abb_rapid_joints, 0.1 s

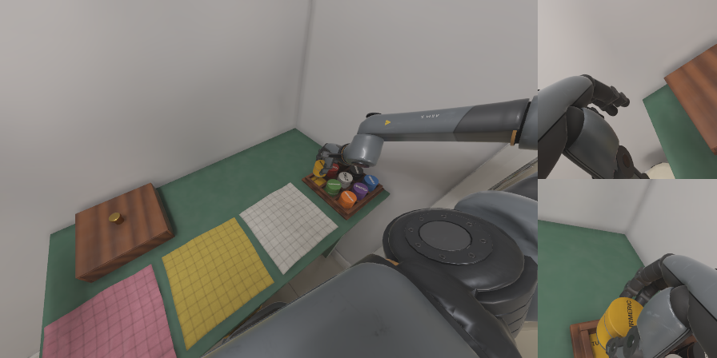R joints 61 118 -86 121 -127 29 -96, 470 -425 902, 19 14 -97, 86 -51 10, 45, tips 17 16 124, 26 77 125, 6 78 125, -13 42 57. L joints -11 57 35 138 57 -99 34, 419 438 1059, 0 -1 -100, -96 -26 0, 96, tips 17 13 122, 29 -106 123, 6 -107 125, -18 -107 121. Torso joints 627. Base. Head -26 49. Camera 120 -34 1379, 59 -29 -75, -44 -90 0
T_ROB_R: MoveAbsJ [61.1,117.5,-86.3,120.7,-127.5,29.0,-96.1], vmax, fine, tool0;
T_ROB_R: g_MoveTo 44.9;
T_ROB_R: Set_thumb [16.8,16.0,123.6];
T_ROB_R: Set_index [26.3,76.8,124.6];
T_ROB_R: Set_middle [5.6,78.1,124.5];
T_ROB_R: Set_ring [-13.5,42.2,56.7];
T_ROB_L: MoveAbsJ [-11.0,56.9,35.4,138.0,57.3,-98.6,33.7], vmax, fine, tool0;
T_ROB_L: g_MoveTo 96.0;
T_ROB_L: Set_thumb [16.8,12.6,122.0];
T_ROB_L: Set_index [29.1,-106.0,123.5];
T_ROB_L: Set_middle [5.6,-106.9,124.6];
T_ROB_L: Set_ring [-18.0,-107.0,121.0];
Set_torso [627.1];
Set_base [0.0,0.0,0.0];
Set_head [-25.8,48.8];

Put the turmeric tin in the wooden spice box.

T_ROB_R: MoveAbsJ [59.5,115.5,-87.6,119.1,-132.6,27.3,-91.8], vmax, fine, tool0;
T_ROB_R: g_MoveTo 30.5;
T_ROB_R: Set_thumb [18.3,35.6,120.4];
T_ROB_R: Set_index [25.5,66.8,123.9];
T_ROB_R: Set_middle [5.6,67.7,122.3];
T_ROB_R: Set_ring [-13.5,43.2,56.7];
